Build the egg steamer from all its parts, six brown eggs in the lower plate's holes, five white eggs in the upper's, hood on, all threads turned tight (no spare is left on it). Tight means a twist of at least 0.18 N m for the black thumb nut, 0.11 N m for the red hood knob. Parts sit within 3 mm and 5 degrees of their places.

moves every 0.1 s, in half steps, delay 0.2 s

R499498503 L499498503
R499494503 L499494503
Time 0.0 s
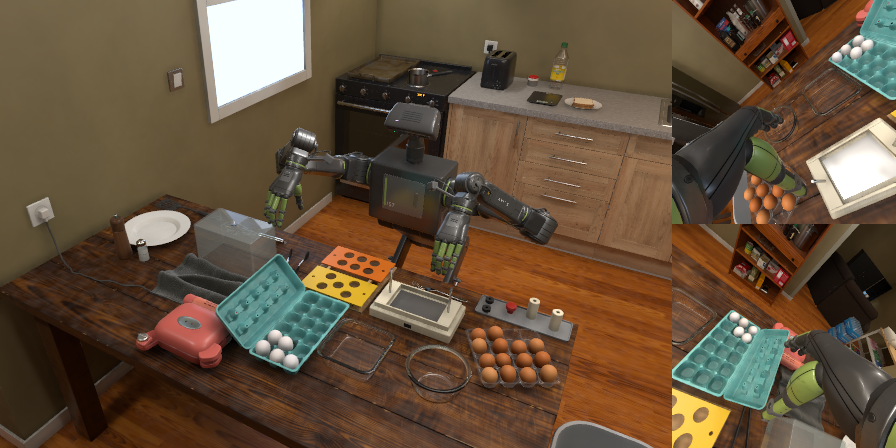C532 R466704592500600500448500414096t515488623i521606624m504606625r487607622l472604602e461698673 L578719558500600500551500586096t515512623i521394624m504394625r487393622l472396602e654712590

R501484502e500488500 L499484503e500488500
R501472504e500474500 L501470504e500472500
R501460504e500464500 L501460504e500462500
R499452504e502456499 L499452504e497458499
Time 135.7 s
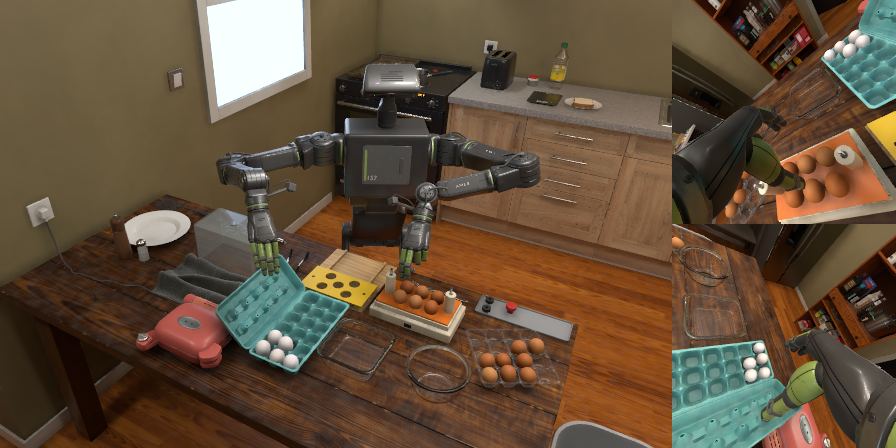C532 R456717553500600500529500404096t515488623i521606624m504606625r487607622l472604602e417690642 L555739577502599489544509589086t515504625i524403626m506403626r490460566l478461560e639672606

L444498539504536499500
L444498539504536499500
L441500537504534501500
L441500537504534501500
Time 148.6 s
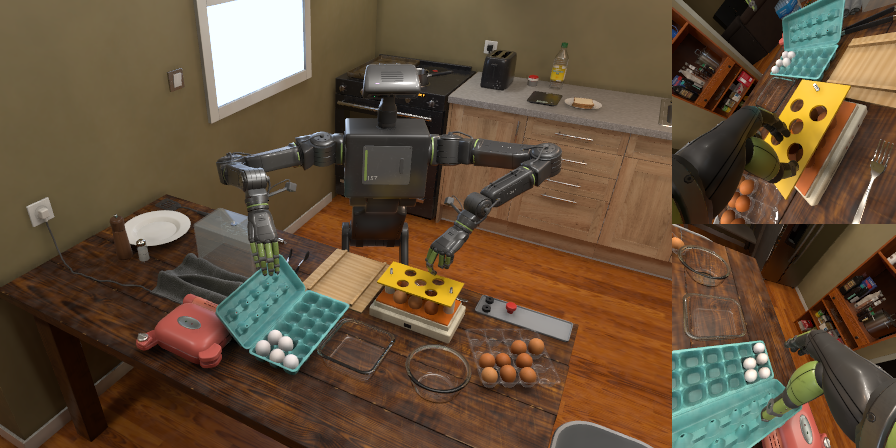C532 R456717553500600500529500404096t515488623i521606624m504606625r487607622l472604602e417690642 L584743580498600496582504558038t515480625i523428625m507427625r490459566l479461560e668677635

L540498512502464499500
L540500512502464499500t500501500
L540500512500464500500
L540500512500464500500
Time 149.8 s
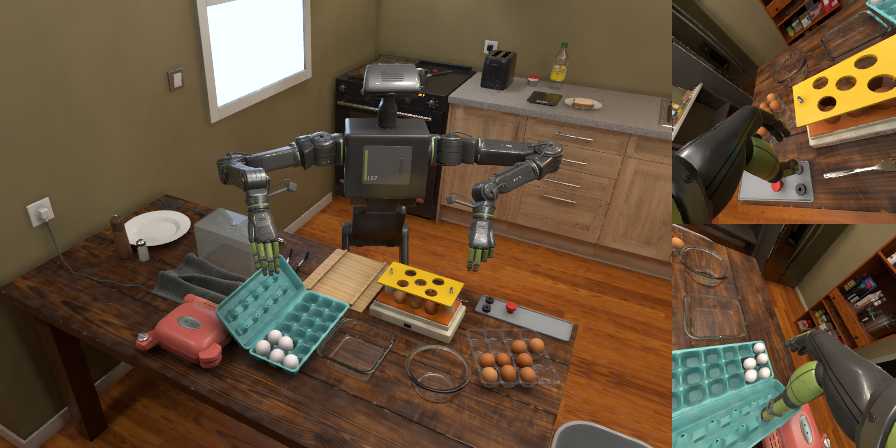C532 R456717553500600500529500404096t515488623i521606624m504606625r487607622l472604602e417690641 L611743587500600498512502599037t515479624i523427625m507427625r490460566l479461560e677684657

L540504512500464500500
L540506512500464500500
L540514512502464499500
L540522512502464499500
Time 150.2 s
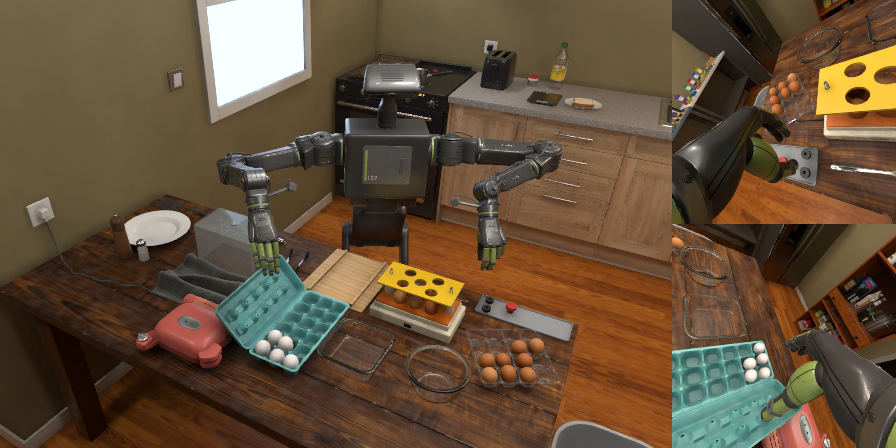C532 R456717553500600500529500404096t515488623i521606624m504606625r487607622l472604602e417690641 L620744589500600498485502599037t515479624i523427625m507427625r490460566l479461560e678685661

L540542512502466499500
L534560512502470499500e501504489
L522574507500480500500e498504475
L512582504500490500500e492508471
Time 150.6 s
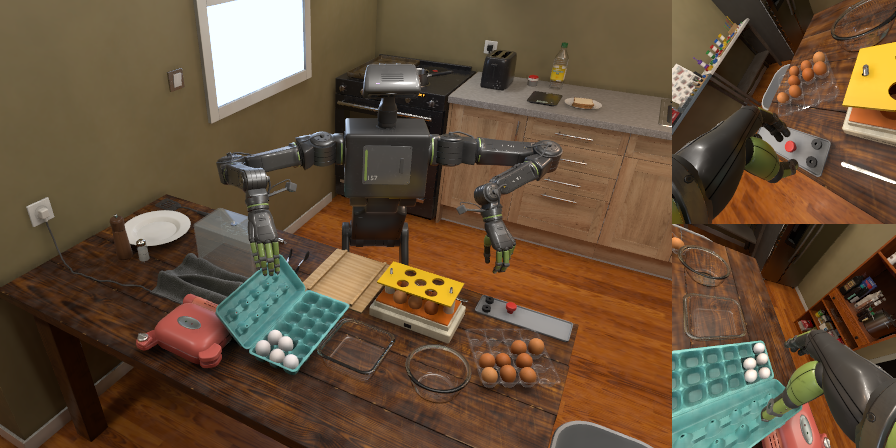C532 R456717553500600500529500404096t515488623i521606624m504606625r487607622l472604602e417690641 L628751592500600500460500592037t515479624i523427625m507427625r490460566l479461560e678686660

L505584502500496500500e493516468
L499578503
L499556503
L501534502
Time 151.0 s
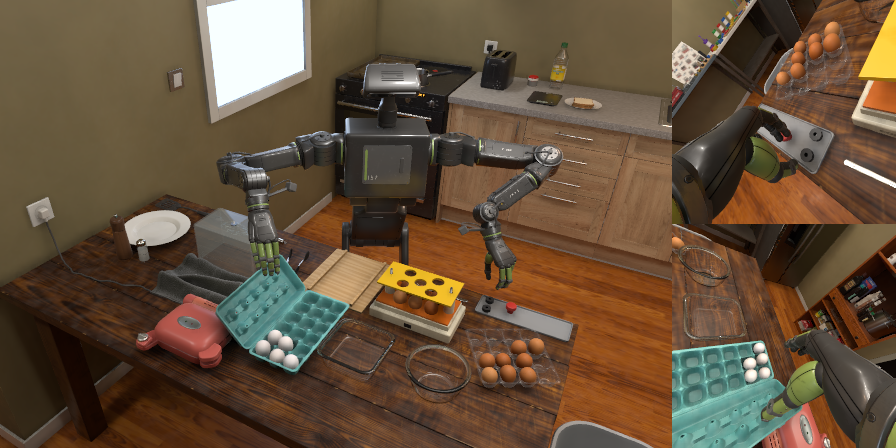C532 R456717553500600500529500404096t515488623i521606624m504606625r487607622l472604602e417690641 L631769592500600500453500588037t515479624i523427625m507427625r490460566l479461560e676689653

L499514503
hold
L501498502
hold
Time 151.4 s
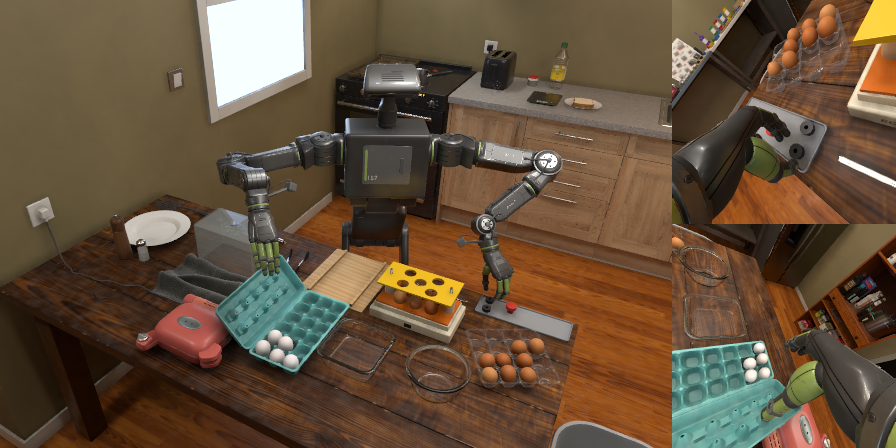C532 R456717553500600500529500404096t515488623i521606624m504606625r487607622l472604602e417690641 L630776592500600500453500588037t515479624i523427625m507427625r490460566l479461560e675690651

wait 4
L501504502
L501514502
L498524501
L498526501
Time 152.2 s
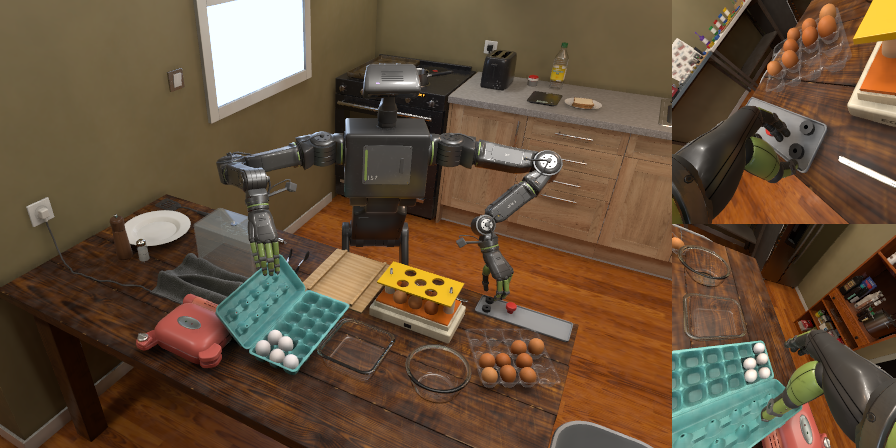C532 R456717553500600500529500404096t515488623i521606624m504606625r487607622l472604602e417690641 L630777592500600500453500588037t515479624i523427625m507427625r490460566l479461560e675691650

L501524502
L501518502
hold
hold
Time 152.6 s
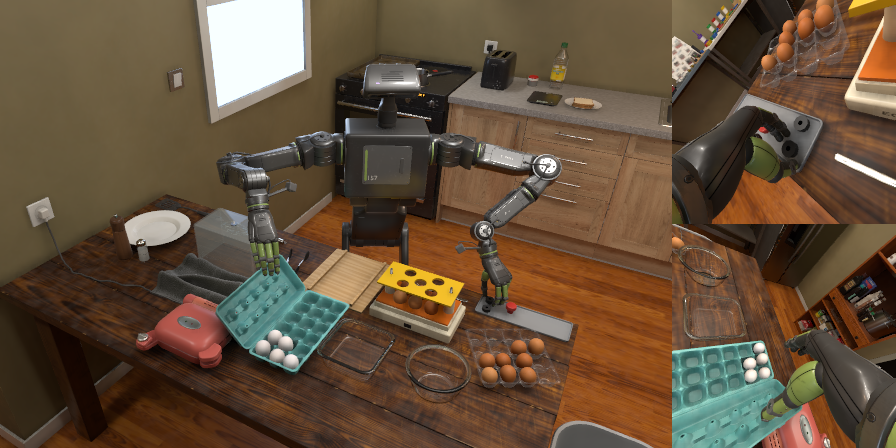C532 R456717553500600500529500404096t515488623i521606624m504606625r487607622l472604602e417690641 L630783592500600500453500588037t515479624i523427625m507427625r490460566l479461560e674693648

L499498503t500501500
hold
hold
hold
L500498500
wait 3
